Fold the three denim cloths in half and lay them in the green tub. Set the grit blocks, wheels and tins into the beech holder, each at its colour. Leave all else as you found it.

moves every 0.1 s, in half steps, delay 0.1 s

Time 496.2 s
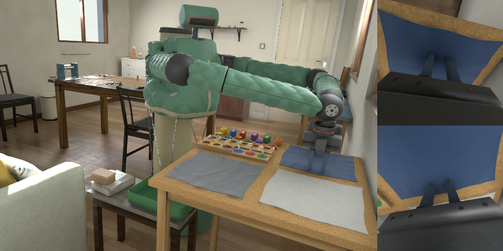C517 R615601464500600500588500452023e495522499 L635601499500600500588500452024e673536620

hold
hold
R497500503500500500494 L499502501500500500493
hold
hold
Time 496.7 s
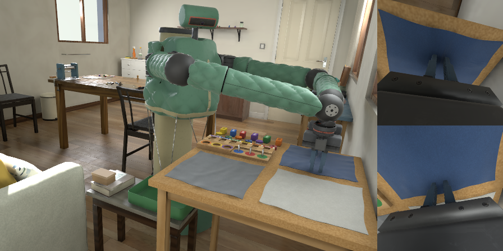C517 R615601464500600500588500452017e495522499 L635601499500600500588500452018e673536620

hold
R500500503500500500494 L497502503500500500493
hold
hold
hold
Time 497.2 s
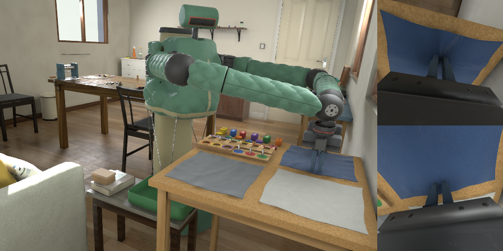C517 R615601464500600500588500452011e495522499 L635601499500600500588500452011e673536620

R499500501500500500496 L500502503500500500496
hold
L500502503500500500503
hold
R499500501500500500495 L500502503500500500495
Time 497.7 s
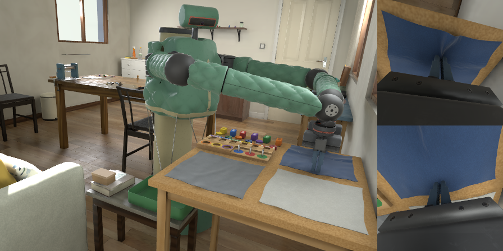C517 R615601464500600500588500452005e495522499 L635601499500600500588500452005e673536620

hold
hold
hold
hold
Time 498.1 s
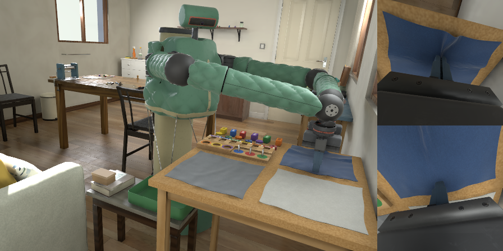C517 R615601464500600500588500452000e495522499 L635601499500600500588500452002e673536620

hold
R500494503
R500488503500500500520
R501486504
R500486506500500500540
R500490506500500500540
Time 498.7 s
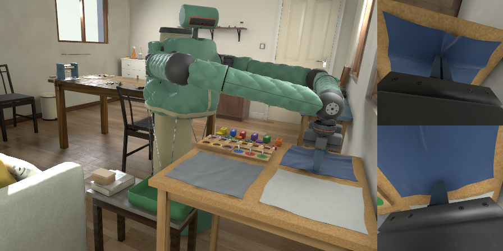C517 R615599464500600500588500452000e495522499 L635601499500600500588500452002e673536620

R500492503500500500540
R500494503500500500540
R500496503500500500540
R499498501500500500540
